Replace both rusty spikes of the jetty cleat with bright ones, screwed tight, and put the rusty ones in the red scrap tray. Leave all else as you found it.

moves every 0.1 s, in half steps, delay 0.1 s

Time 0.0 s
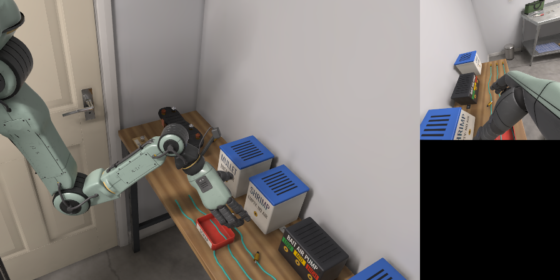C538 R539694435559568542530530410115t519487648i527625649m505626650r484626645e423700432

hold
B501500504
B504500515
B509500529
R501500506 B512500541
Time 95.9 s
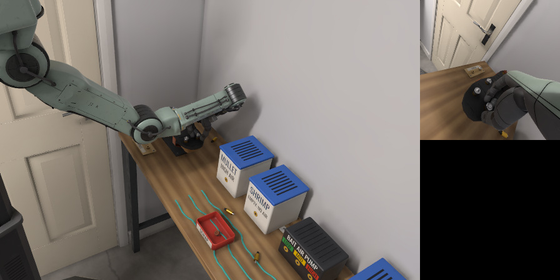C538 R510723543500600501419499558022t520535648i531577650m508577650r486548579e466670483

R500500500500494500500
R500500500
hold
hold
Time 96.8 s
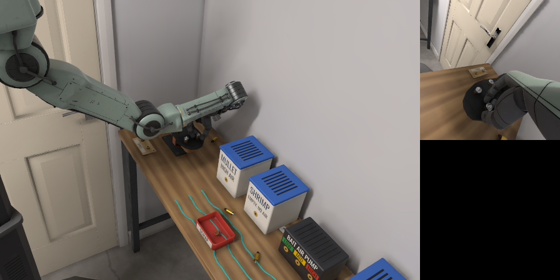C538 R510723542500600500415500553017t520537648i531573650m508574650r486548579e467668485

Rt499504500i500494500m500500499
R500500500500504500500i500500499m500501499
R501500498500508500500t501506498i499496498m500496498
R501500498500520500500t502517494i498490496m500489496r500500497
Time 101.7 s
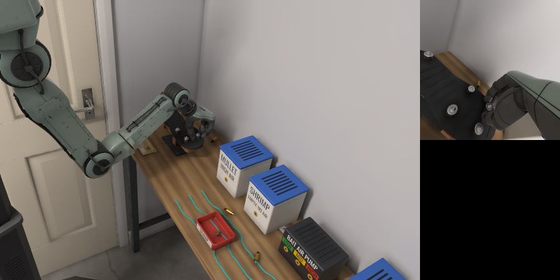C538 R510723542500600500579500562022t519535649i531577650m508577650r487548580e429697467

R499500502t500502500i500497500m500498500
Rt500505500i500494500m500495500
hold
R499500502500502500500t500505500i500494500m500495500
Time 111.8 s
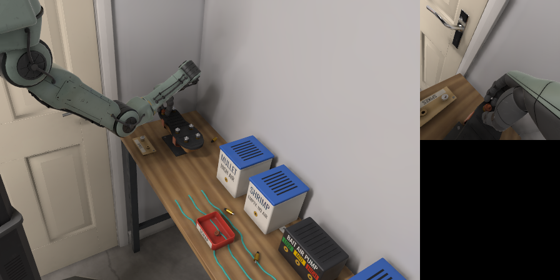C538 R472722581500600499430500571023t518535648i531577649m508579650r487551573e443679495

R498500499501574498500t501501500r500498505
R498500499500574500500m500499500
R499498502500572500500
R499498502501570498500
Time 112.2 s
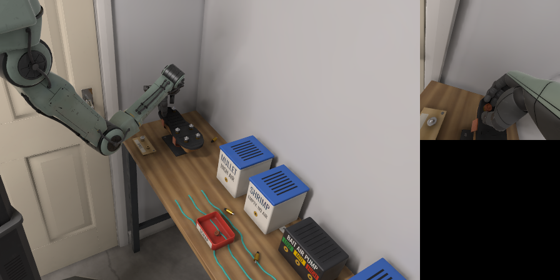C538 R472722580500600500481500598023t519535648i531577649m508577650r487549579e432690485

R497498500500568497500
R497498500498568499500
R499496502500568500500
R500498500500558500500
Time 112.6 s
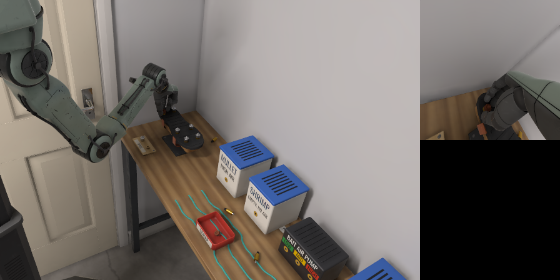C538 R471721580500600500540500591022t520536648i531577649m508577649r487548580e423694481

R500498500498542499500
R500500500498526499500
R499502502498514499500
R500502500498506499500
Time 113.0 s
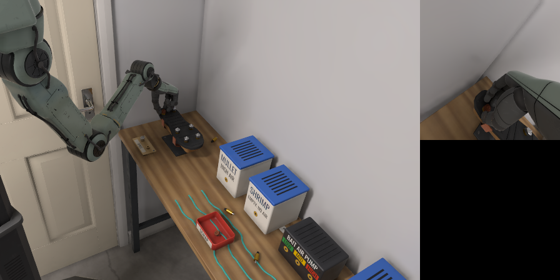C538 R471721580500600501569500573022t520536648i531577649m508577649r487548580e420694482

hold
hold
Rt500499500i500501500
R500504500t500502500i500498500m500497500
R500508500t500503500i500497500m500496500
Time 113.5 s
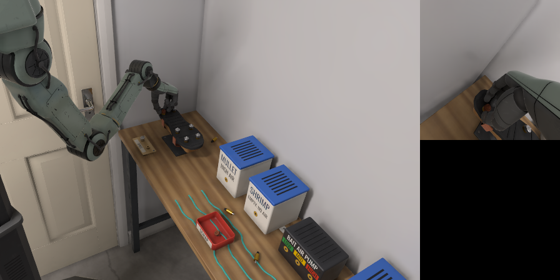C538 R471721580500600500571500571022t520535648i531577649m508577649r487548580e419694482

R500508500m500496500
R500506500t500503500i500496500m500496500
R500504500500498500500t500503500i500496500m500501500
Rm500501500
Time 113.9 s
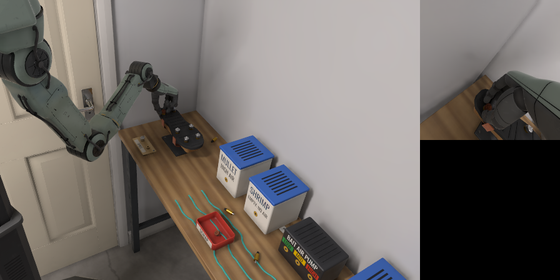C538 R471722580500600500571500571014t520539648i531573650m508572650r487548580e419694482

R500502500500498500500t500503500i500496500
R500502500500494500500t500499500i499500500
R502502501499480502500t500504499i499498500m500498500r500500499
R502502501499466502500t500509497i499496498m500496498r500500496
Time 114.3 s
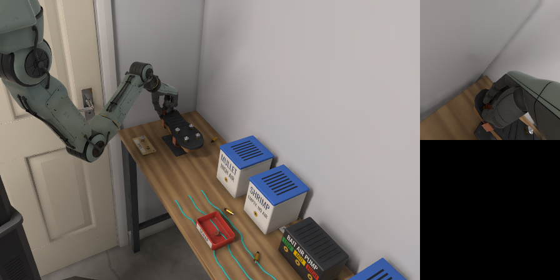C538 R471722580501600500569499573012t520540648i531571650m508572649r487548580e419694482

R502502501500450500500t501513496i499494498m500495498
R500502500500438500500r500500496
R500500500500434503500m500495499r500500497
R502500501500432503500r500500497
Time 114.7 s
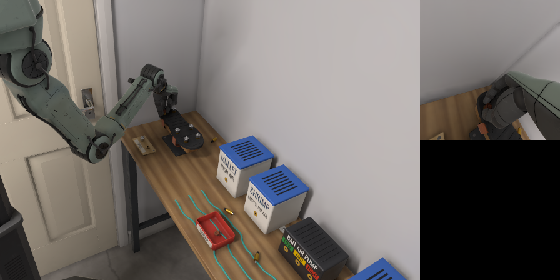C538 R472723580501600500532500595010t520542648i531570649m508571649r487548575e423694481

R502500501500430500500i499494498r500500497
R502500501500428500500r500501497
R502500501499426502500
R502500501499426502500t499512496r500501497
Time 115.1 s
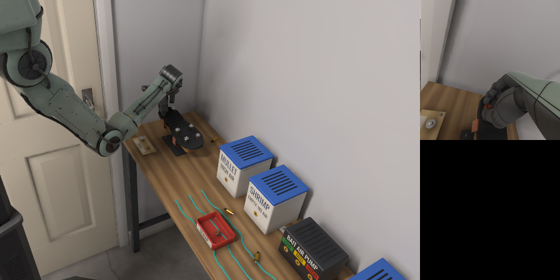C538 R472722580501600500478500598009t521541648i531570649m508570649r487549571e432689485

R502500501500426500500
R502500501500424500500
R500500503499426502500r500501498
R500500503499430502500
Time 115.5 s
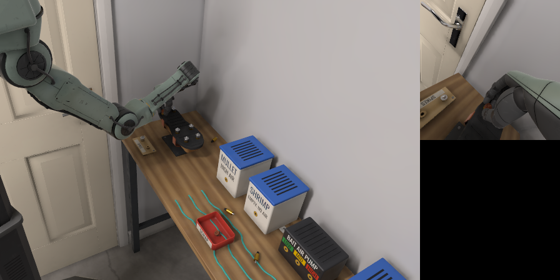C538 R472722580500600500428500569009t521541648i531570649m508570649r487550569e443679495

R499500502500436500500
R499500502498448499500
R499500502498460499500
R499500502498478499500
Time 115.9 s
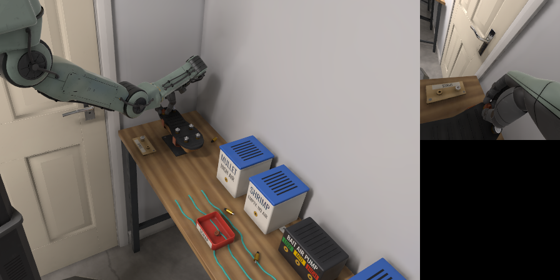C538 R472722580500600500405500531009t521541648i531570649m508570649r487551568e450665506

hold
hold
Rt498508498i499497499m500497499r500501500
R499500502500502500500t500502500i500499500m500499500r500501500
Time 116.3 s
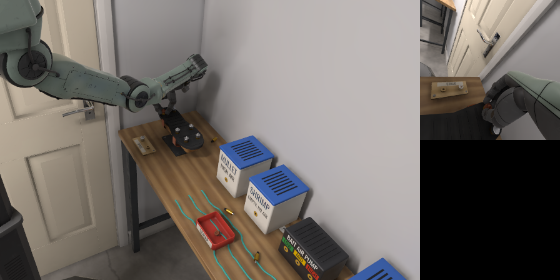C538 R472722580500600500403500525009t521541648i531570649m508570649r487551568e452661509

R499500502500508500500t500499500i500501500m500501500r500499500
R500502500500514500500r500499500
R500502500500524500500i500501500m500501500
R500500500500534500500t500500499i500501500m500502500
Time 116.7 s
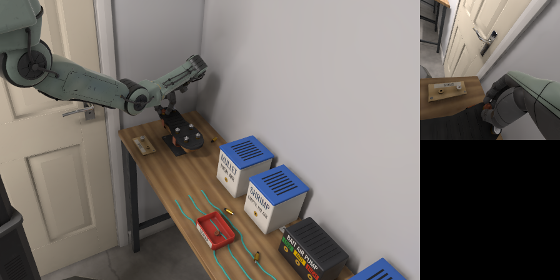C538 R472722581500600500406500533013t521539648i531571650m508571649r487550568e451663508

R500502497500550500500t500498500i500503500m500503500
R500502497500564500500t500498500i500503500
R498500499500570500500t500498500
R498498499500572500500t499499500i500502500m500502500r500499505
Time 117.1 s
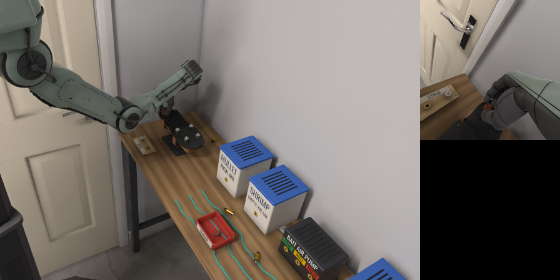C538 R472723580500600500423500563017t521538648i531574650m508573649r487550568e446675498

R498498499500574500500t499499500i500502500m500503500r500499506
R497498500500574500500r500500508
R498498499501574498500r500499507
R498498499501572498500r500499506
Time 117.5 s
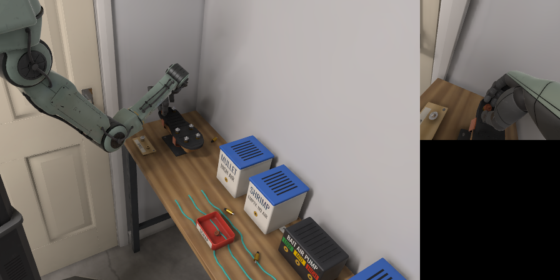C538 R472722580500600500476500597021t520536648i531576650m508576649r487550575e436687487

R497498500500570500500
R499498502498570499500
R499498502498568499500
R499498502500568500500
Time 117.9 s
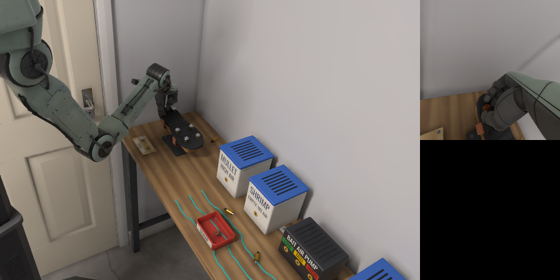C538 R472721580500600500530500595021t520536648i531576650m508577649r487548579e426693481

R500498500498562499500
R500498500498546499500
R499500502500530497500
R499502502498518499500
